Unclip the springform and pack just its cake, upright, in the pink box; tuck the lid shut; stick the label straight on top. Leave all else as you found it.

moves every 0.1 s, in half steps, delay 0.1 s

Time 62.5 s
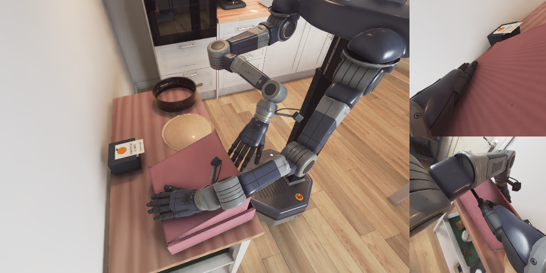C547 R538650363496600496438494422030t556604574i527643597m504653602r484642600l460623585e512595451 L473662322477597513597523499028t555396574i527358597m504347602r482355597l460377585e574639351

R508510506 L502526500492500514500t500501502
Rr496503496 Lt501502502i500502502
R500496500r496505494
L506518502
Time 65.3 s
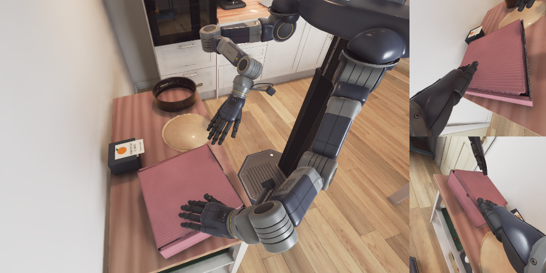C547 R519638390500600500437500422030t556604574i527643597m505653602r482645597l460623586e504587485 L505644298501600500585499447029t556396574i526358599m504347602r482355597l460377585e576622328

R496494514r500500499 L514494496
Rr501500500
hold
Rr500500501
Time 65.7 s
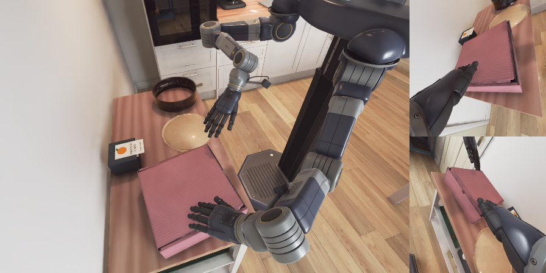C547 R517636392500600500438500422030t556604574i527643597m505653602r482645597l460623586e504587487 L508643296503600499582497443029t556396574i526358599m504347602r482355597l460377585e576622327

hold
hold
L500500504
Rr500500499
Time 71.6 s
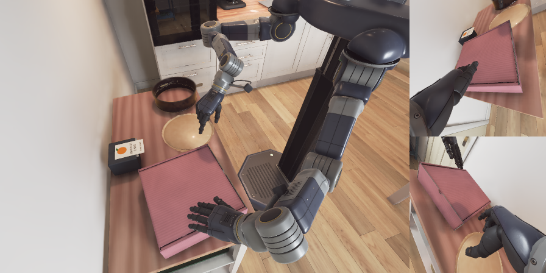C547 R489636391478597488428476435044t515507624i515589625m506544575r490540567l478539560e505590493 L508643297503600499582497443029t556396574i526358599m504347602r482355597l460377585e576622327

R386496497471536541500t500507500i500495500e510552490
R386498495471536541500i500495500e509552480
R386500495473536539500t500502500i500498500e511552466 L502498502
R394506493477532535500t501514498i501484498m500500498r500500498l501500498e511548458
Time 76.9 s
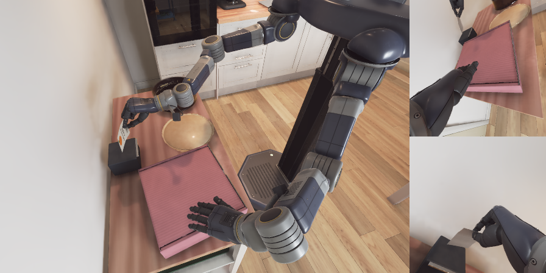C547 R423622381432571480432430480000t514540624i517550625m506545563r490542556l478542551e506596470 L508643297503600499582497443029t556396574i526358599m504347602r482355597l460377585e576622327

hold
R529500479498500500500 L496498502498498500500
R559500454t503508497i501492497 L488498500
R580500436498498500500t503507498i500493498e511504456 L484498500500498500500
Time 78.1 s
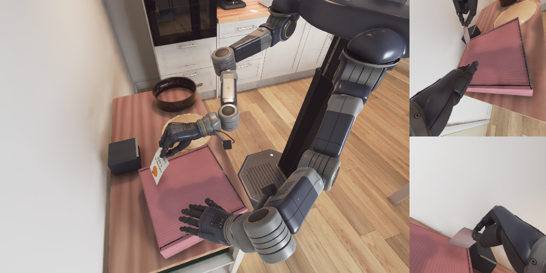C547 R468623342435571474431430481000t516540624i517551626m506545565r490542557l478541552e521598438 L503643296503600498584496446029t556396574i526358599m504347602r482355597l460377585e573619327

R565498450e544500445
R537500473e529500469
R512498494498500500500e512498488
L500498504
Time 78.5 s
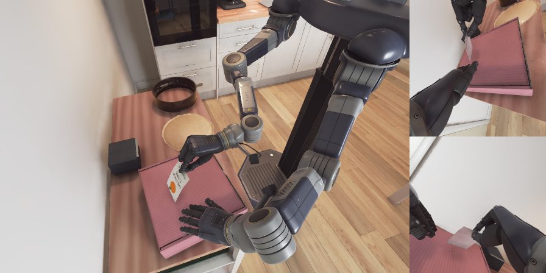C547 R479623332435571472432430481000t516540624i517551626m506545565r490542558l478541552e527598431 L503643296503600498584497446029t556396574i526358599m504347602r482355597l460377585e573619327

hold
hold
R500506502498502500500m500499501r500500501l501499501 L498500504
R500514500498504500500 L494500506500504500500
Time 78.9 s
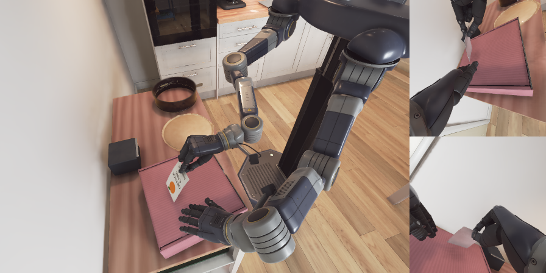C547 R479624333435571472432429481000t516540624i517551626m506545565r490542558l478541552e527598431 L502643296503600498584496446029t556396574i526358599m504347602r482355597l460377585e573619327

R502520500498504498500 L492500508
R506522504498504498500 L494502508500504500500
R512524506 L494502508500506500500
R514524508 L492500508498506502500
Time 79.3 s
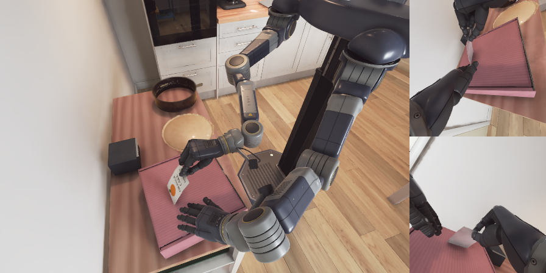C547 R480629332435571473430430484000t516540624i517551626m506544566r490542559l479540553e530600429 L500644297503600498582496442029t556396574i526358599m504347602r482355597l460377585e572617327

R514524512 L492500508498504502500
R516526512 L494502508500504500500
R516524510 L494502506500506500500
R518522509 L492502506500506500500
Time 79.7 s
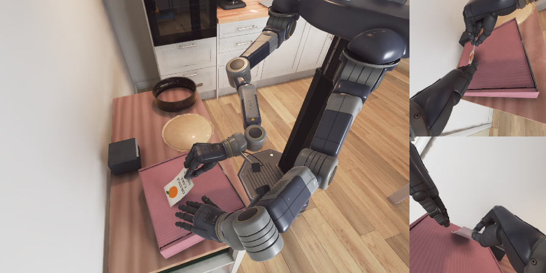C547 R483635334435571473430430484000t516540624i517551626m506544566r490542559l479540553e530603430 L498645298503600498579497439029t556396574i526358599m504347602r482355597l460377585e570616327

R518522509 L492500506500504500500
R516522512 L492500510500504500500
R516522510 L487508520500508500500
R516520510 L481514533500510500500
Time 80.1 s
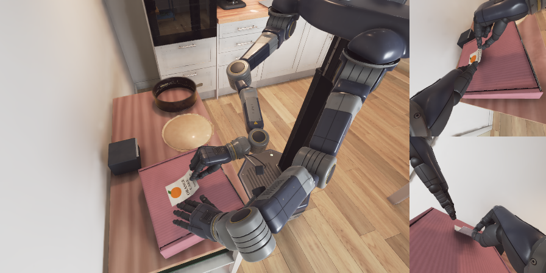C547 R486640335435571473430430484000t516540624i517551626m506544566r490542559l479540553e531607431 L496646299503600498577497436029t556396574i526358599m504347602r482355597l460377585e568615328

R514516510 L477518541500510500500
R512514508e504502496 L477520541500510500500
R508508506 L483518532
L491516522500502502500
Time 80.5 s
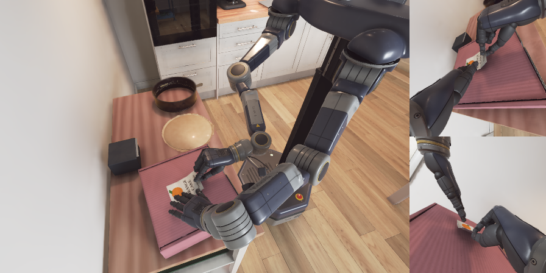C547 R488644336435571473431430485000t516539625i517551626m506544566r490542559l479540553e531608431 L491651308503600498572496431029t556396574i526358599m504347602r482355597l460377585e565617331

L496514512
L502514506
L504512502
L504512500i500498498
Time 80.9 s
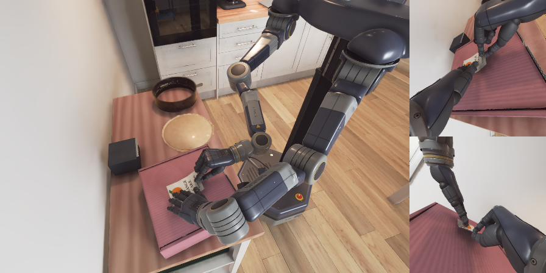C547 R489644337435571473431430484000t516539625i517551626m506544566r490542559l479540553e531608431 L490654309502600498572498430030t556396574i526358599m504345600r482355597l460377585e566618332

L502508502498500498500
L502506502i500499498m500503504
Li500502502m500504505
Li500503502m499505506
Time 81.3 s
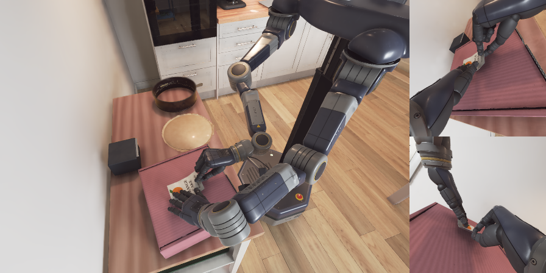C547 R489644337435571473430430484000t516539625i517551626m506544566r490542559l479540553e531608431 L490655309501600499572499430031t556396574i526357597m505344598r482355597l460377585e566619332

Rt501504499i500497499 Li501499497
R502496502t500501500i500499500 L502506500494502498500i501498496m499505506
Rt500499500i500501500 L500510498490506502500i501498495m499505506
Rt500498500i500503501 L500510496488506502500m499506506
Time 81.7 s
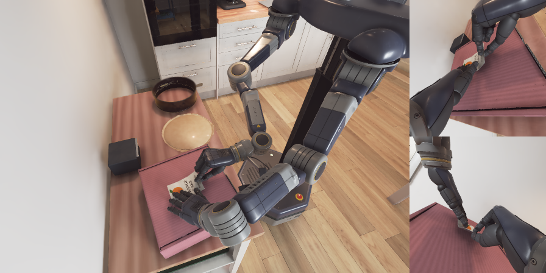C547 R489644337435571473430430484000t516538625i517552626m506544566r490542559l479540553e532608431 L489655309498600497570499429031t556396574i527356597m505344599r482355597l460377585e566619333

R502496502t500497500i500504500 L500510498488506502500i500502499
R502494504t500495500i499504500 L500510498490504502500i501499496m499507508
R506490504t500489500i499510500m500500504r500499503l500500502 L502510498492504498500i501500499m499506507
R512486506t499489499i498511499m500500506r500499505 L504508500492502496500
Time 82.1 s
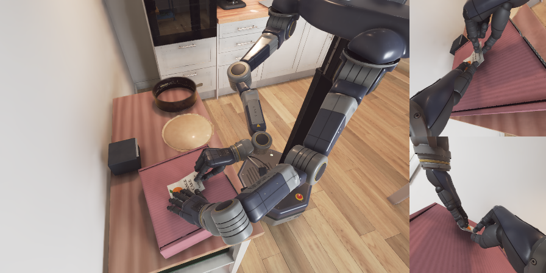C547 R489643337435571473430430484004t516532625i516557627m506544568r490541560l478540554e531607431 L488655307492599492567499426032t556396574i528356593m505343598r482355597l460377585e567621333

R520480509t499490499i499509499m500500506 Li500500503m499508509
R522474513t499494499i499504499m500500502r500499504l500500502 Li499500503
R524472513m500500502r500500502 L502508502i499501504m500509510
R526468513t499499500m500500502r500500502 Li499501502m500509510
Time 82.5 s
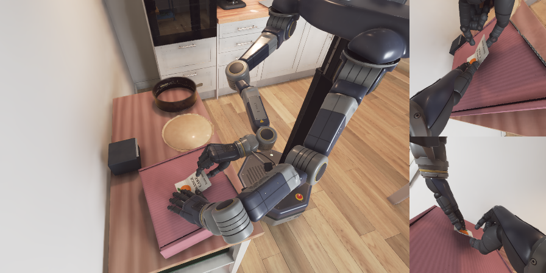C547 R494637339435571473430430484014t515524624i515563625m506544572r490540565l478540557e529606433 L489655308492599492567499426032t556396574i527354594m504344599r482355597l460377585e567621333

R528464513t499500500l500500502 L502506500i499503503m500509510
R531460519t499502500 L502496500i500501501m500510511
R529458531t500503500e480486513 L504484502494500496500i500502502
R516464556t500503500e467490533 L510472506490504500500m500510511
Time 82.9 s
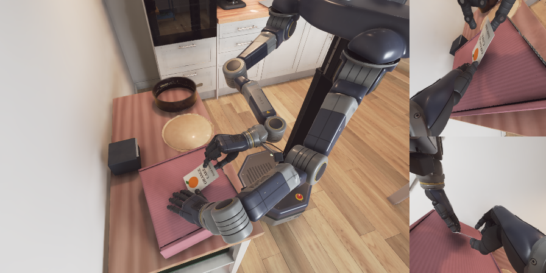C547 R500630343435571473430430485013t514525624i515563625m506544574r490540566l478540558e526604435 L488653308492599491567498426029t556396574i527356596m504349604r482355597l460377585e567621333

R502472578t500503500l501499501e457498553 L518470511488506504500i500501501m501507507
R497476590e454502567 L529476521490506506500m501501501
R495478596t500502501e458504571 L541486527494504504500m501494494
R493478596e462502573 L545498523m500492492
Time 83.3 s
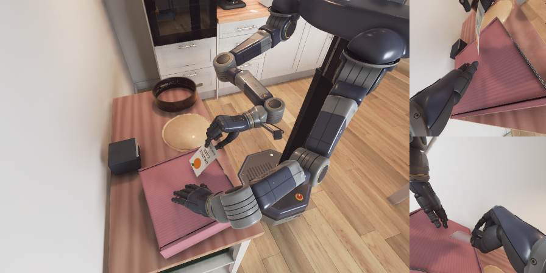C547 R500624361435571473431430484011t514528624i515564625m506544574r490540566l479539559e516604449 L494649311488598485564496423026t556396574i527357597m504353609r482355597l460377585e573627335

R493478594e468500573 L536508517m500494493
R494480586t501501500e474498569 L522518511
R494484574e482498561 L512522508
R497492546e491498536 L506520504
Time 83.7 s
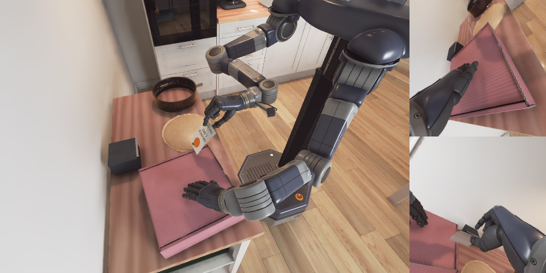C547 R498619381435571473430430485009t515529625i515564625m506544574r490540566l479539559e510604465 L500653313488598485564496423029t556396574i527357597m504347602r482355597l460377585e577632337

L502516500498500500500
R500498502t500499500 L502516500
L502516502m500500501
R500500502 L500514502
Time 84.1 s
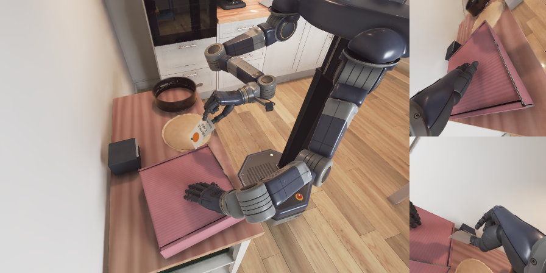C547 R499619382435571473431430484010t515529625i515564625m506544574r490540566l479539559e509604466 L500655313486598485564497423032t556396574i526355595m504344599r482355597l460377585e578633338

hold
Li501502503m501504505
Lm501505506
Li501503504
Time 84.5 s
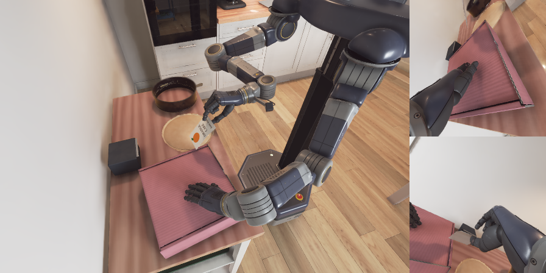C547 R499619382435571473430430484010t515528625i515564625m506544574r490540566l479539559e510604467 L500655313486598486564498423033t556396574i526354594m504344598r482355597l460377585e578633338

Lm501506507
Li502503504m501505506
Rt500489499i500509500 L500502504i502503504m501506507
Rt500478499i500517500 L500490504
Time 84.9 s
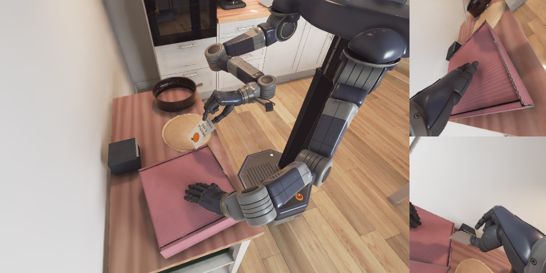C547 R499619382435571473430430484012t515527624i515565625m506544574r490540566l479539559e510604467 L500655313486598486564499423032t556396574i527355596m504345600r482355597l460377585e578633338

Rt500467497i500524500 L504476502496500494500m501506507
Rt501463496i500527500 L514464498500498492500i501502502m501505506
Rt501465492i500523499 L528452491506492490500i499498498m500501501
Rt502476494i500518498 L544444485514488486500m500497497
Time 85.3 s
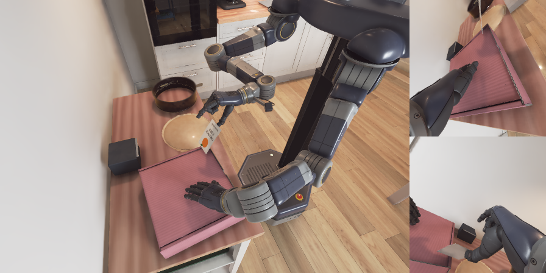C547 R498619382435571473430430484076t516481619i515599625m506544574r490540566l479539559e510604466 L504647312493599489567496426028t556396574i528357598m505350606r482355597l460377585e577630335

Rt503488496 L557444480518484484500i499499498m499496496
Rt503496498 L567446476514482486500i500500499e521478465
Rt499500499 L573452474508482492500i500501500m500499498e547484459
Rt498504502 L581458472504482496500m500498497e567490460
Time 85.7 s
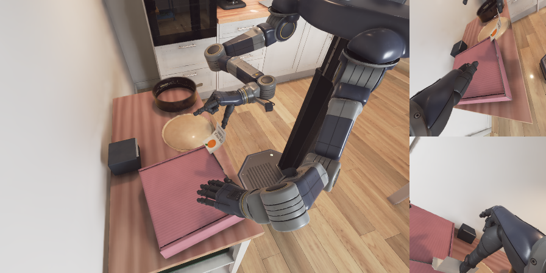C547 R498619382435571473430430484085t518474617i515606624m506544574r490540566l479539559e510604466 L520636306502600497576497435029t556396574i527357597m504347603r482355597l460377585e582626328

Rt497507503 L583462474502482498500e573490466
Rt497508504 L575466476500482500500m500499498e569490472
Rt498508503 L552476485500488500500e549490481
Rt498508503 L522488495
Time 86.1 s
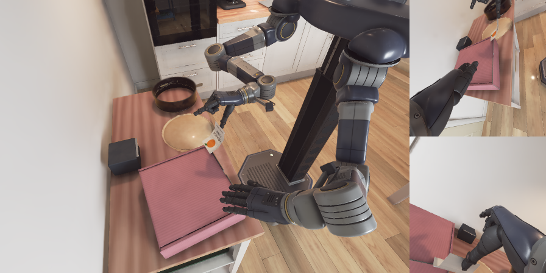C547 R499619382435571473431430484077t515482621i515606624m506544574r490540566l479539559e510604467 L533630301502600498582497443028t556396574i527357597m504349605r482355597l460377585e597625322

Rt499507502 L504496500
L500500502
Rt500504501
Rt501502501
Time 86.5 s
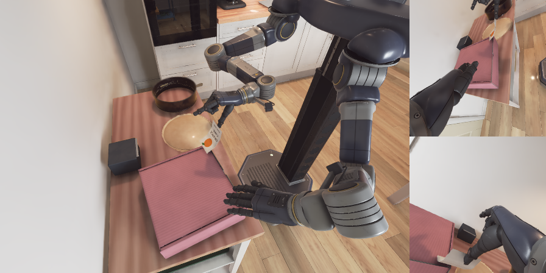C547 R498619382435571473430430484070t514490623i515606624m506544574r490540566l479539559e510604467 L533630301503600498582497443028t556396574i527357597m504350606r482355597l460377585e597624322

hold
R502498502 L502498502
R502498502t501499499
hold
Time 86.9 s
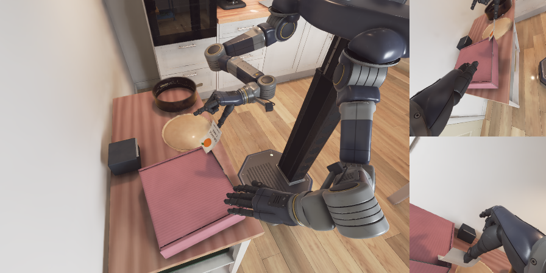C547 R499619382435571473430430484070t515490624i515606624m506544574r490540566l479539559e510604466 L534630300503600498582497443028t556396574i527357597m504350606r482355597l460377585e597624322

Rt500498499 L502498502
hold
Rt500499499
Rt500497498
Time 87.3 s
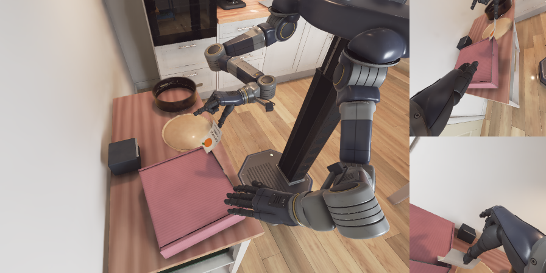C547 R499619382435571473430430484072t515488622i515606624m506544574r490540566l479539559e510604466 L534630300503600498582497443028t556396574i527357597m504350606r482355597l460377585e597624322

Rt500496498
hold
Rt500497499
hold
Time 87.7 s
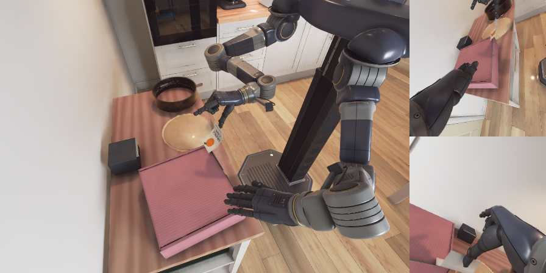C547 R499619382435571473430430484075t515484620i515606624m506544574r490540566l479539559e510604466 L534630300503600498582497443028t556396574i527357597m504350606r482355597l460377585e597624322

hold
hold
Rt499500500
hold
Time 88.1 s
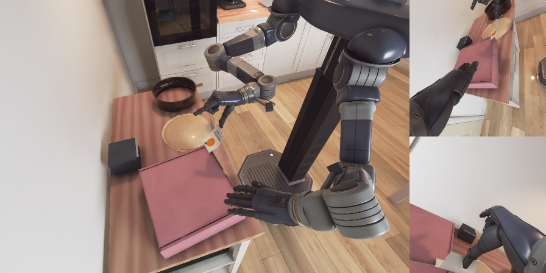C547 R499619382435571473430430484076t515483620i515606624m506544574r490540566l479539559e510604466 L534630300503600498582497443028t556396574i527357597m504350606r482355597l460377585e597624322

hold
hold
hold
hold
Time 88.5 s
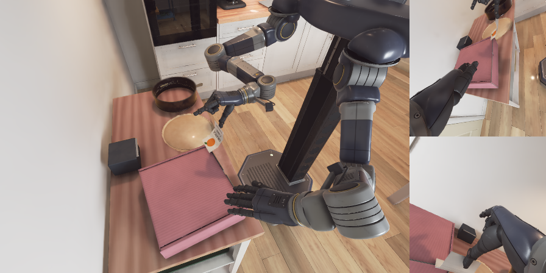C547 R499619382435571473430430484076t514483620i515606624m506544574r490540566l479539559e510604466 L534630300503600498582497443028t556396574i527357597m504350606r482355597l460377585e597624322

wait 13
Rt501500500
hold
hold
hold
hold
hold
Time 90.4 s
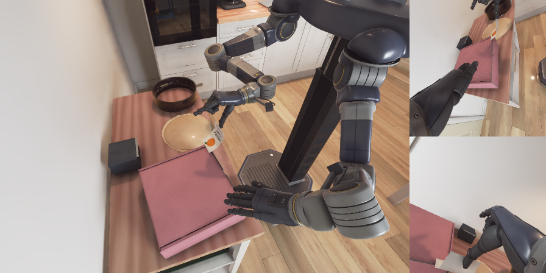C547 R499619382435571473430430484076t515483620i515606624m506544574r490540566l479539559e510604466 L534630300503600498582497443028t556396574i527357597m504350606r482355597l460377585e597624322

hold
Rt499500500
hold
hold
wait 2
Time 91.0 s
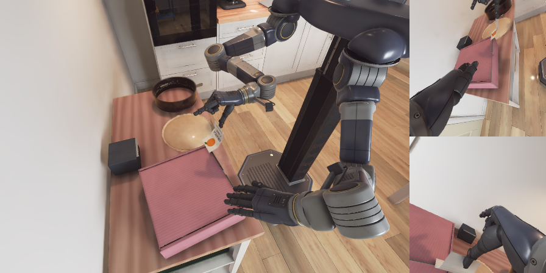C547 R499619382435571473430430484076t514483620i515606624m506544574r490540566l479539559e510604466 L534630300503600498582497443028t556396574i527357597m504350606r482355597l460377585e597624322

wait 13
Rt501500500
hold
hold
hold
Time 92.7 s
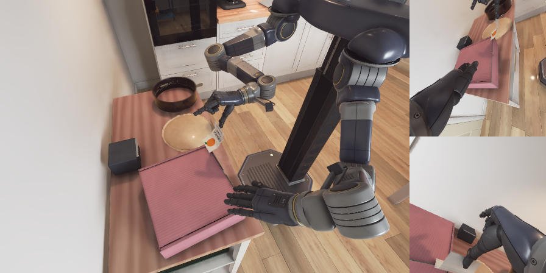C547 R499619382435571473430430484076t515483620i515606624m506544574r490540566l479539559e510604466 L534630300503600498582497443028t556396574i527357597m504350606r482355597l460377585e597624322

hold
hold
hold
Rt499500500
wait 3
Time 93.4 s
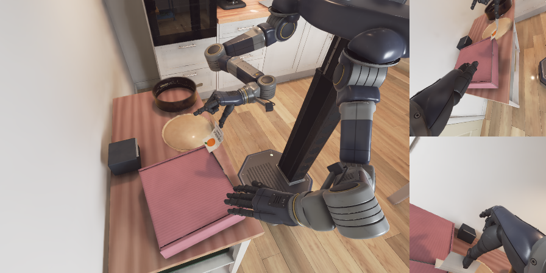C547 R499619382435571473430430484076t515483620i515606624m506544574r490540566l479539559e510604466 L534630300503600498582497443028t556396574i527357597m504350606r482355597l460377585e597624322

hold
hold
hold
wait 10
R504482504t501504502i500492502 L492502502500498500500
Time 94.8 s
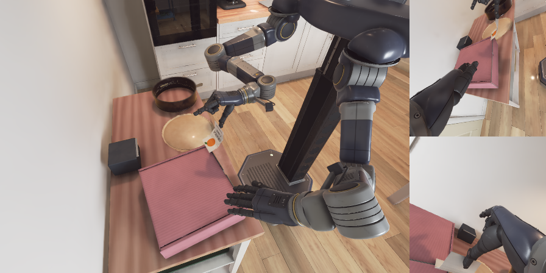C547 R499619382435571473430430484076t514483620i515606624m506544574r490540566l479539559e510604466 L534630300503600498582497443028t556396574i527357597m504350606r482355597l460377585e597624322

R504464504t501506503i500484502 L482506501e500492494
R502458498i500484501 L474510499e504486488
R500462488t500503502i500489500 L472512495e502482486
R491476472i500490500 L470512495e500482488
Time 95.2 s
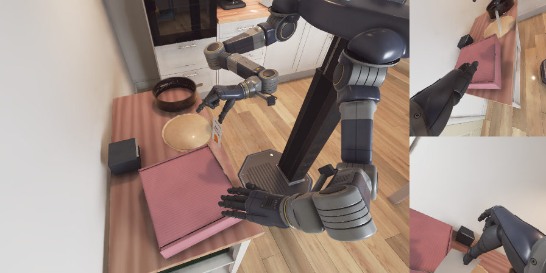C547 R498611379435571473430430484061t515489623i515588625m506544574r490540566l479539559e509600464 L527632299503600498583496444028t556396574i527357597m504350606r482355597l460377585e598622320

R483492458i500488500 L468512497e492486492
R479500453500498502500i500489500 L468514497500498500500
R479500449i500489500 L468514497
R479502449500498500500i500488500 L468512497
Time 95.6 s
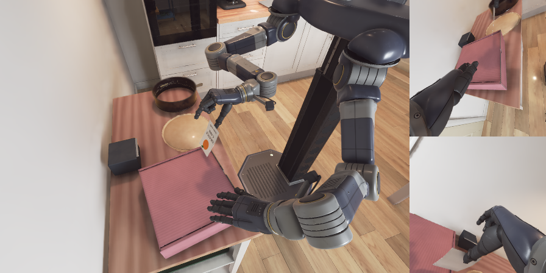C547 R493611368435571473431430483054t515489623i515574626m506544574r490540566l479539559e510599458 L520636298503600499583496445028t556396574i527357597m504350606r482355597l460377585e594619319

R479502449500498500500t500506502i500498500e509488468 L468512499
R477502449t500511503i500497499m500500498r500500498l500500499 L468512497498498502500
R477502449500498500500t500515503i501495498m500500497r500500497l500500497 L468512497
R479502449t500512502m500500497l501500497 L468512497
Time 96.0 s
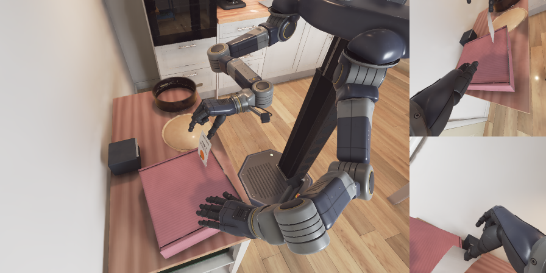C547 R488612357435571473431430482042t515499626i516569625m506544572r490540564l479539558e513597450 L513639297503600498584496445028t556396574i527357597m504350606r482355597l460377585e590618319

R479502451500498502500t500510500i501493498m500500497r500500497 L470512497
R479502451t500506499i500495499m500500497r500500497l501501498 L470512499
R479502451500498500500t500504499m500500497l500500498e521490463 L470512497500498500500
R483506454t500503499i500496500m500500497r500500497l500500498e521490467 L474510497
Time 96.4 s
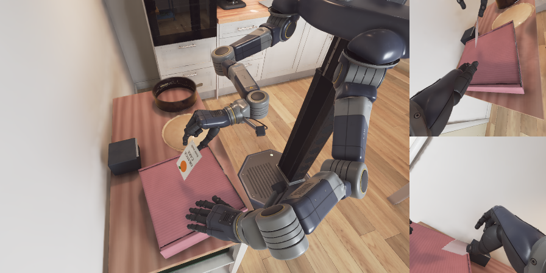C547 R482613344435571473431430481028t515510626i516561623m506544568r490540561l479540555e517596442 L505642296503600498584496446028t556396574i527357597m504350606r482355597l460377585e584615319

R489510464t500504499i500495499m500500497l500500498e521496469 L480508501
R495514474498498502500t500505499i500494499m500500497r500501497l500501498e519504473 L490504502
R499516480t500509499i501491499m500500497l500501498e517506478
R499520482t500510498i501490499m500501498r500501498l500501498
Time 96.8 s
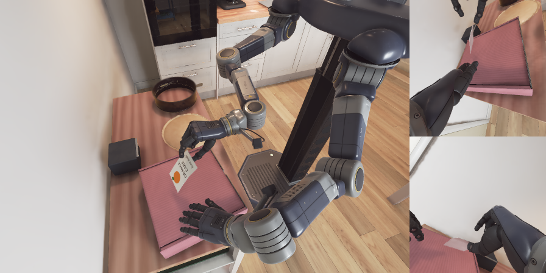C547 R481616338435570472432429481019t515515625i517555622m506544565r490541558l479541552e522596436 L503643295503600498584496446028t556396574i527357597m504350606r482355597l460377585e582614319

R500520484500500500500t500510498i501490499m500501498r500501498
R502518486t500508498i501491499m500501499l500501499
R502514490t500507499i501493499r499501499
R502508496t499505502i498514503m500499508r500499507l501498506
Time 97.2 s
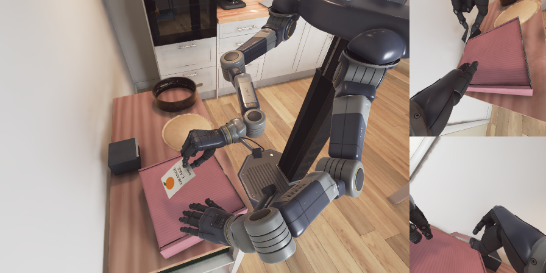C547 R480621334435571472432430481002t515527623i518543622m506545563r490542556l478542551e525597433 L503643295503600498584496446028t556396574i527357597m504350606r482355597l460377585e582614319

hold
Rr500499506
Rt500502500i499511501
Rt500501500i499507501m500500502r500500502l500500502
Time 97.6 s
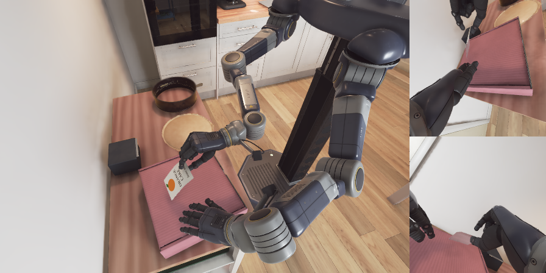C547 R480621334435571472432429481008t515529625i516560625m507544571r490540563l479539557e525597432 L503643295503600498584496446028t556396574i527357597m504350606r482355597l460377585e582614319

Rm500500502r500500502
Rm500500502r500500502l500500502
Rm500500502
Rt501499500r500500501
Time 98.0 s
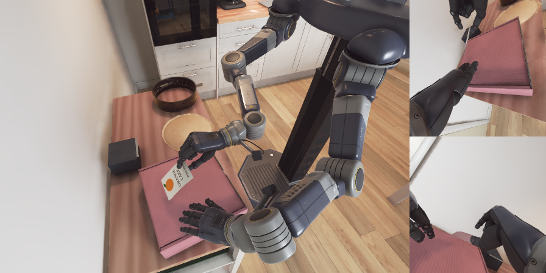C547 R480621334435571472432429481010t515530625i515565626m507544573r490540565l479539559e525597432 L503643295503600498584496446028t556396574i527357597m504350606r482355597l460377585e582614319

hold
hold
Rt500499499
hold
